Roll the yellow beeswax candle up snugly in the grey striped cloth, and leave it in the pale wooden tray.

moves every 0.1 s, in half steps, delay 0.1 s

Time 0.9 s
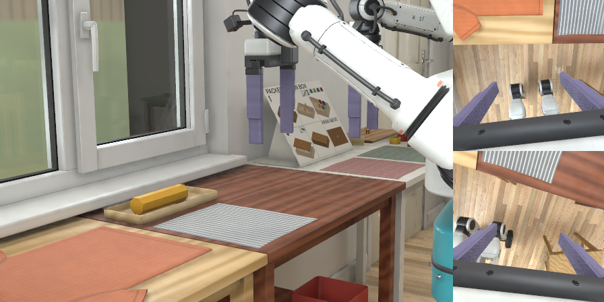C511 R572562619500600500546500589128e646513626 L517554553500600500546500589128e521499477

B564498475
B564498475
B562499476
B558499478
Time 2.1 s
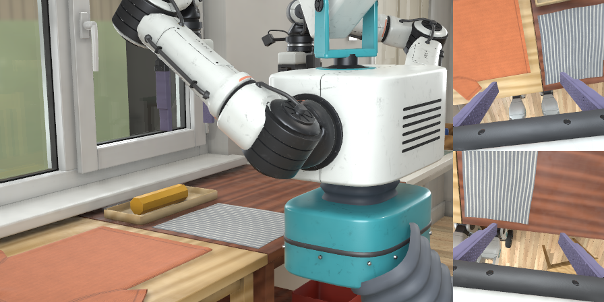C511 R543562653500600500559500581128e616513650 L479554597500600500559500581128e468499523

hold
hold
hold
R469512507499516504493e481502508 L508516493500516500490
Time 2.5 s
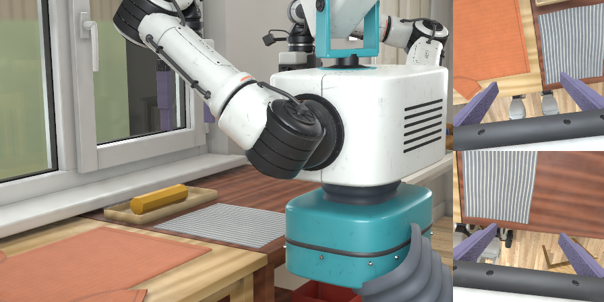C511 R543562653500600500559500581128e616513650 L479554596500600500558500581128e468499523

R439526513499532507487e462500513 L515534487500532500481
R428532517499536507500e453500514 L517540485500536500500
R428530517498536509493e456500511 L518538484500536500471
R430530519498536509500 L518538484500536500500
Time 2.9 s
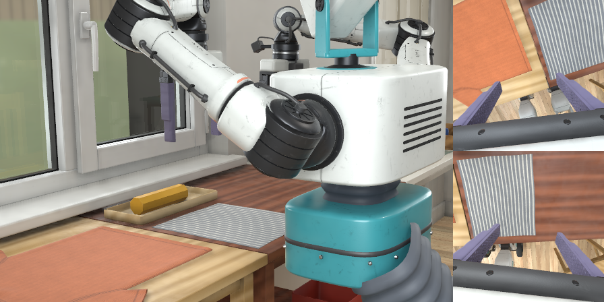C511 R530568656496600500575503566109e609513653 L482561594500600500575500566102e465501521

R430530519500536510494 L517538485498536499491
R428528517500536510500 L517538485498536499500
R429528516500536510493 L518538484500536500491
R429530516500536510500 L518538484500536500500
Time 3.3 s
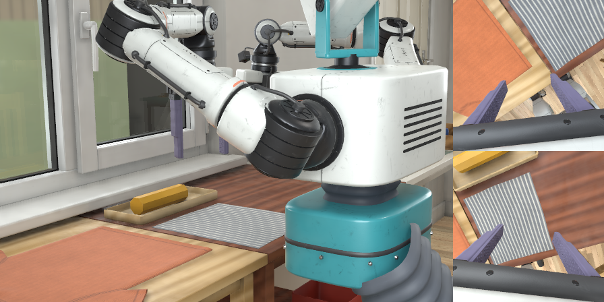C511 R515574659490599501590509542096e598512654 L486570590500600500591500542081e462506520

R430530519500536510494e451494497 L518538484500536500490e488516496
R428528520500536510500e448494495 L517538485500536500500e489514494
R430528519500536510493e447498497 L517538485500536500491e488518496
R430528519500536510500e447508499 L517538485498536499500e488520499
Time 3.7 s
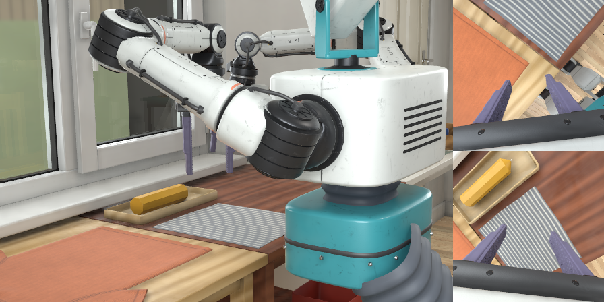C511 R499581663484599504598515516083e586511654 L490578587499600500599501515062e459509519

R430530519500536510494e448520502 L518538484498536499490
R430530519500536510500e446520498 L518538484500536500500
R431528520500536510494 L517538485500536500491
R431528520500534510500 L517538485500536500500
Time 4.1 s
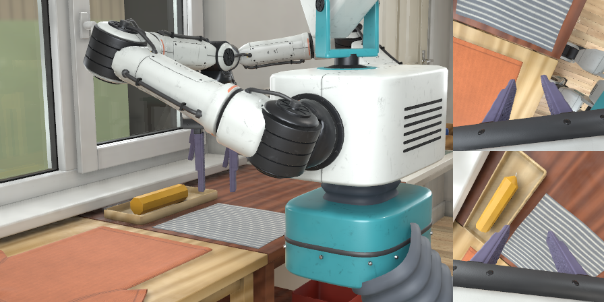C511 R484588667479598508597521488071e574514653 L494587583500600500599500486043e456514519

R430530519500534510493 L518538484501536498491
R430528519500536510500 L518538484500536500500
R431528520501536508494 L517538485500536500490
R433528521501536508500 L518538486500536500500
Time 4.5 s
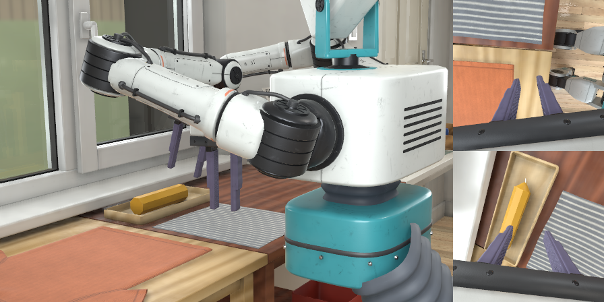C511 R468594672476596513589527462058e560518650 L498595580500600500591500459025e454519519

R435528518500534510500 L517534485500532500500
R461516510499520507500 L510520490500520500500
R489504504
R499498502 L500500500
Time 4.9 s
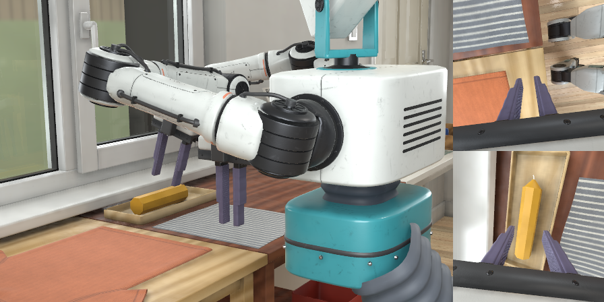C511 R458599675475595517578531446058e547524645 L501601577500600500582500442024e453523520

hold
R498506503
R491536511
R484564518501498498500
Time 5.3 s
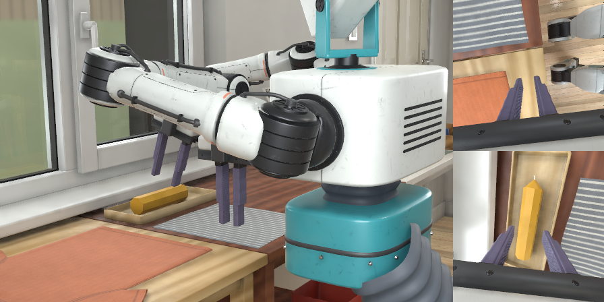C511 R457600675474595517578531446058e547525645 L501601577500600500582500442024e453523520

R482566516
R485550509
R491530505
R495516503
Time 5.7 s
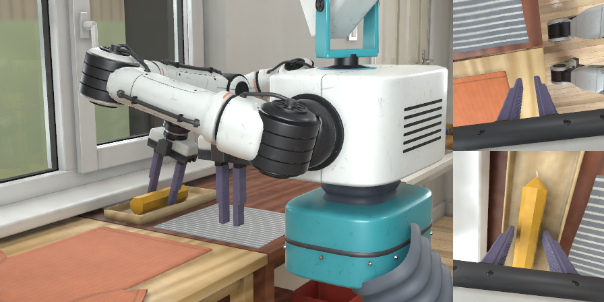C511 R454613678475595517579530447058e541534643 L501601577500600500582500442024e453523520

R498508503
hold
hold
R500500500500500500460
R500500500500500500460
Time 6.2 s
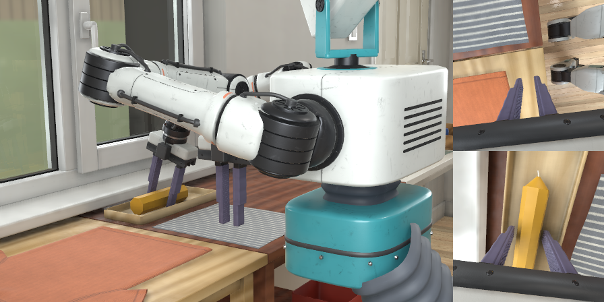C511 R453615678475595518579531447058e540536642 L501601577500600500582500442024e453523520

R500500500500500500460
R500500500500500500460
R500500500500500500490
R500500500500500500490
R500500500500500500490
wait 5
R500486500
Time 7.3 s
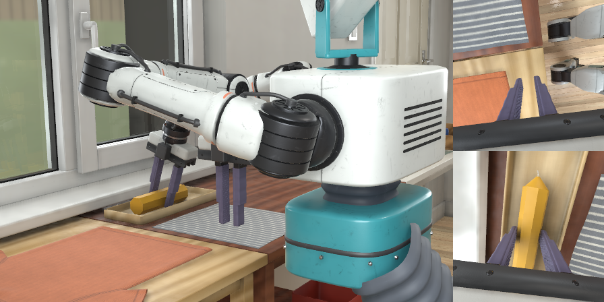C511 R453615679475595518579531447046e540536642 L501601577500600500582500442024e453523520

R501472498
R505456497
R515450491
R533458477e542446520
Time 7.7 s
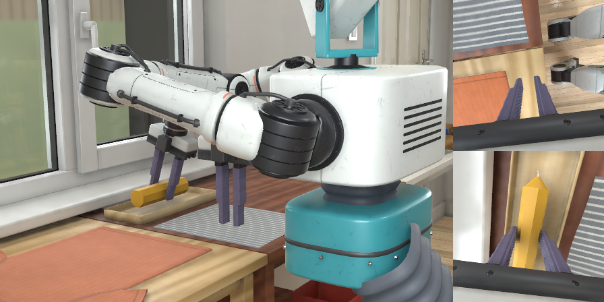C511 R454608678475595518579531447046e541533643 L501601577500600500582500442024e453523520

R552474459
R568492449e574462535
R574502444e575476534 Le503494500
R576506442498502499500e569478526
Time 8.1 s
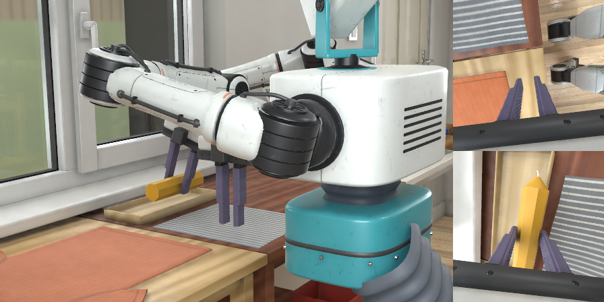C511 R467604669474595518579532447046e554522649 L501601577500600500582500442024e453523520

R576506442e567492525
R576508442498502499500
R576508445
R577508444e557502514
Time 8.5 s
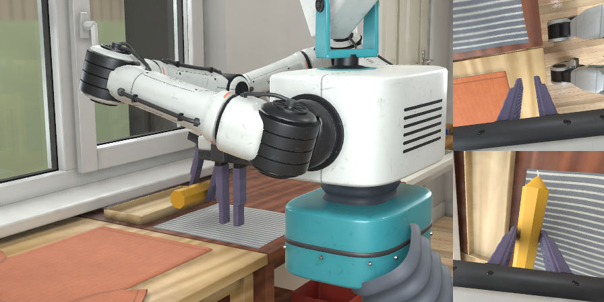C511 R483606656474595519578532446046e570519654 L501601577500600500582500442024e453523520

R576510442e553518516
R569518447e546516513
R561530454e532512507
R543534468
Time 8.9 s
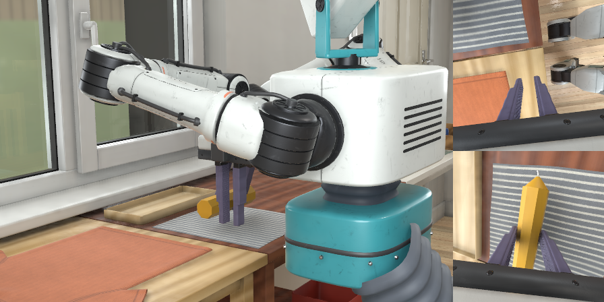C511 R499609644474595518578532446046e582521657 L501601577500600500582500442024e453522520

R525532481e505524507
R511522493e504526508 L500500500
R503514500500502500510e499518504
R500506500500500500509e499510502
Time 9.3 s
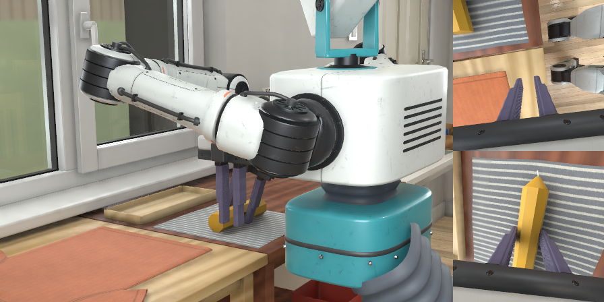C511 R504616640475595518578531445046e585526659 L501601577500600500582500442024e453522520

R500502500
R500502500500500500500
hold
hold
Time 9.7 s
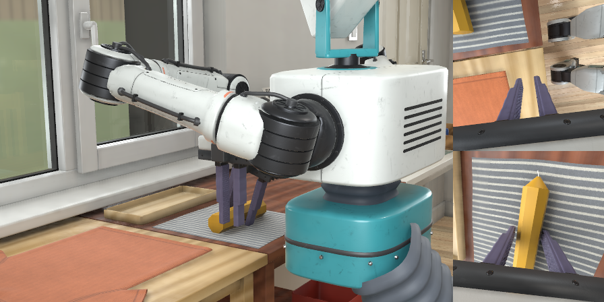C511 R504616640475595518578531445055e585527659 L501601577500600500582500442024e453522520

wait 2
R512462491
R528428487498500499493 L502502501
R558442497493500492500 L509506512
R588478511490500484487 L516512525
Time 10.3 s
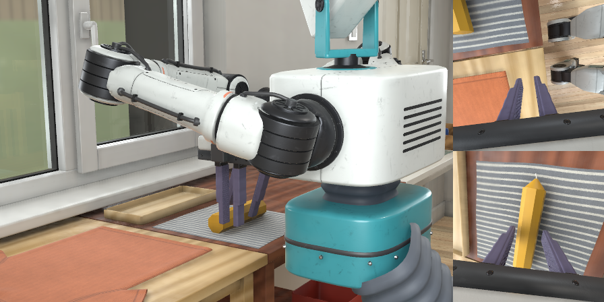C511 R507608639475595518578531445055e589524659 L501601577500600500582500442024e453523520

R599498516488500480500 L523516533498500499500
R600504518486500479478e577520492 L524518534
R598514518488500480500 L528526539
R594524520488500483491 L534532547
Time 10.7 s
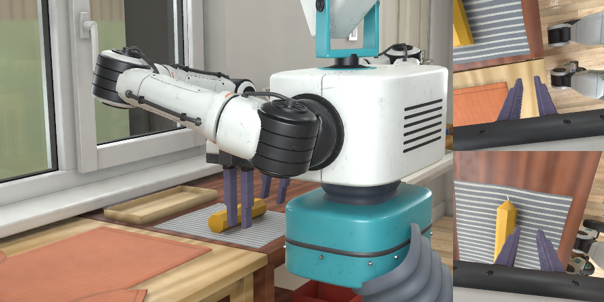C511 R527605642487599509581515443033e607528658 L505605584500600499582499442024e457525528

R591536520490500484500 L539538554
R582544518493500487500e559552483 L538542552
R550544511496500492500 L524542531
R516538505 L509538512e509514512
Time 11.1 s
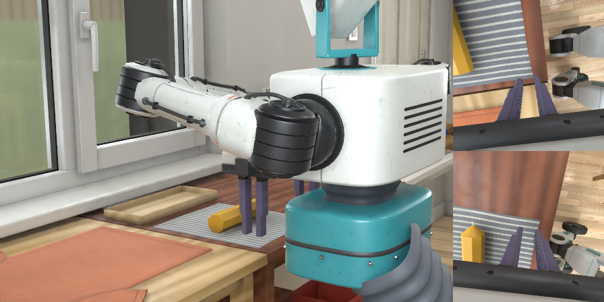C511 R547613646498600501582502443024e623539654 L513613595500600499582499442024e465531540

R499526502 L499528502
R500518500500502497500 L500516500
L501508498
R500504500500500500500
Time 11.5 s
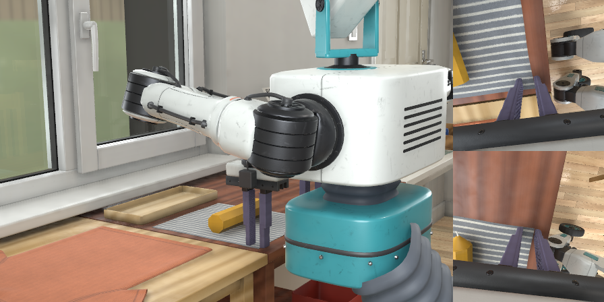C511 R549619646500600500582500442024e623540654 L514619596500600500582500443024e467533542

hold
hold
R499504502500500500490 L500504500500500497490
R498502503500500500490 L497504500500500497490
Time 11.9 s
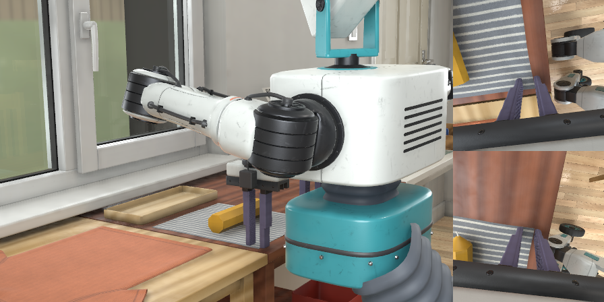C511 R549619646500600501582501442024e623540654 L514619596500600500582500442024e466533542

R493502505498500499490 L495504503500500500490
R493502505498500499491 L491504505
R493502505500500500493 L492504504500500500493
R493502505 L492504504500500500493
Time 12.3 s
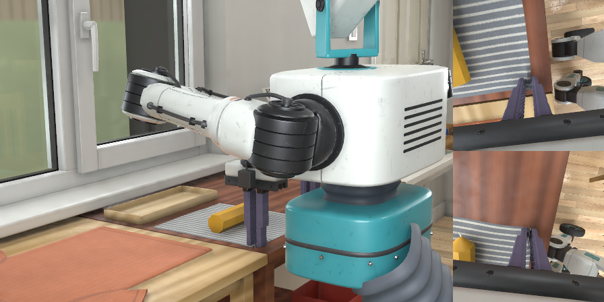C511 R548619647500600500582500443008e622540655 L513619597500600500582500442014e466533541

R495502503500500500495 L493504502500500500495
R498502503 L495504503
L496504502
R499502502
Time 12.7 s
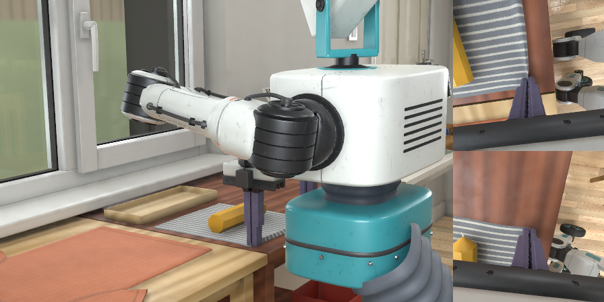C511 R547619648500600501582500443002e621539655 L512619598500600500582500442002e466534541

hold
hold
R495490503 L490492503
R490476510 L484476508
R482454514 L477454513
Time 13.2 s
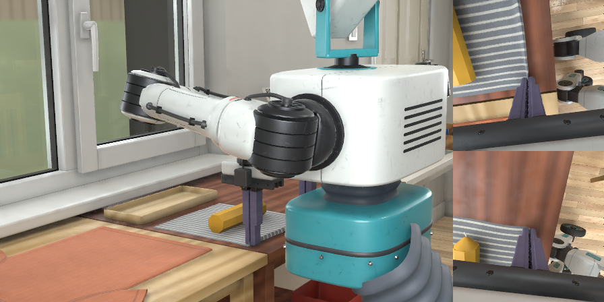C511 R546617648500600500582500443002e620539655 L511618598500600500582500442002e466533541

R476438517 L475440516
R465434526 L464434523
R454438533 L453438531e504472495
R445450538 L442450538
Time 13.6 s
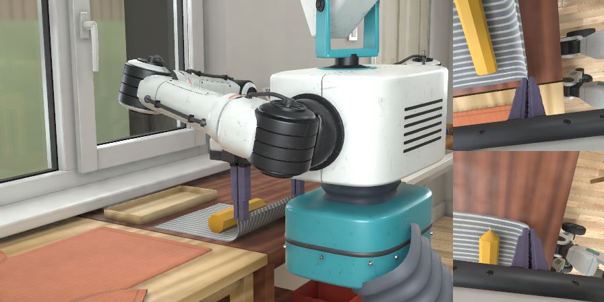C511 R540604653500600500582500442002e616535656 L504604603500600500582500442002e465529539

R438464543 L437464542
R433480547e433472508 L434480545
R431496550e429478506 L432496548
R435520548e434490504 L433520547
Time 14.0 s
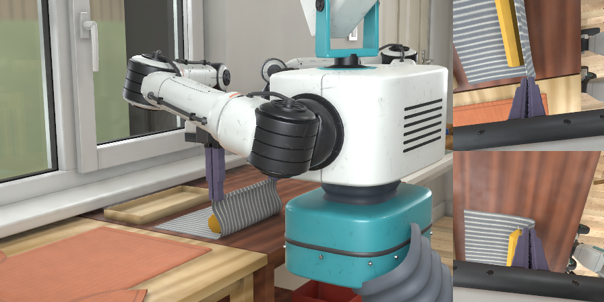C511 R525597663501600500582499443002e602528659 L490597613501600500582499442002e467527540

R444542542 L441544540
R462554529 L461556528
R483558515 L480560512
R500552503 L499552502
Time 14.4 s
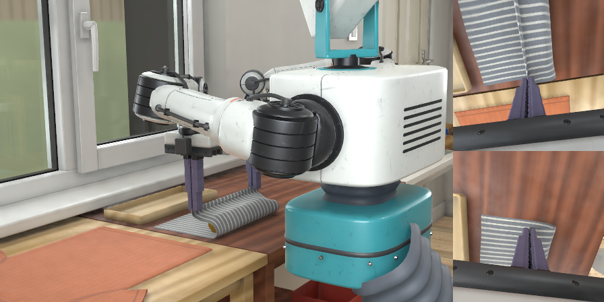C511 R515606670501600500582499443002e589528660 L480607620501600500582499443002e471534545

R509542495 L509542495e497510500
R513530493 L512528491e496506499
R512518494500500500514 L509518492500498500514e494506495
R504510498 L502510497
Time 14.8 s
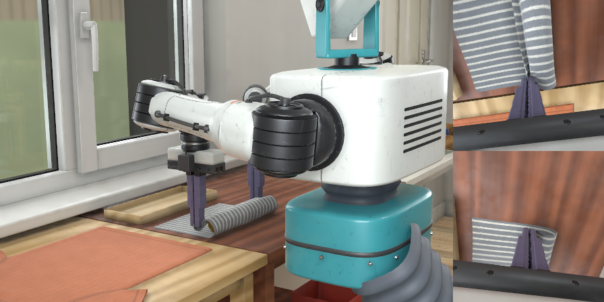C511 R516614669500600501582500443002e589532660 L481615619500600500582500443002e470538545

R499504502 L497504500498500499500
R497500508 L493500502
R495498506 L493498502
R496498505 L493498502
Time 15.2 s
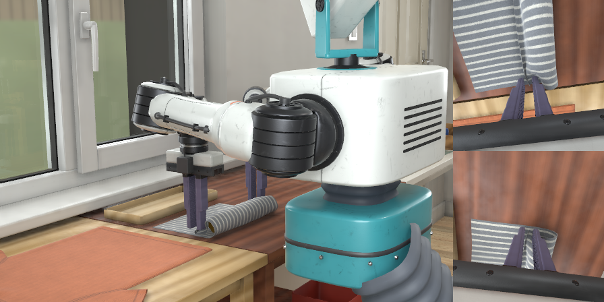C511 R516615670500600500582500443016e589532660 L480615619501600500582499443016e470539545

R498492506 L493492499
R502460514 L489460494
R502430514502500501512 L483430486500500500507
R495440491502500504500 L478440473
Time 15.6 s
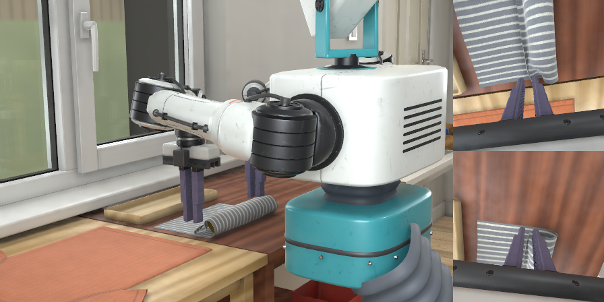C511 R516609673500600501582500443016e589531660 L478609618501600500582499443016e469537545

R486468466505500507524 L477468462500500500514
R482480455507500508500e508484496 L475480457e465478457
R480482451507500511525e505482497 L476480456500500500513e469478458
R476490440507500513500 L477482449e465482450
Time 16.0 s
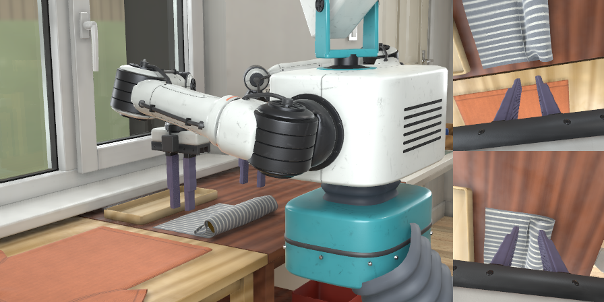C511 R513601665494600505582508443051e591527659 L473601610500600500582500443037e462531537

R473500431510500516515 L475486437498500499507e462488442
R473504428512500517500 L476486433e464486439
R474504429512500517511 L478486434498500499506
R480510438509500515500 L480490444
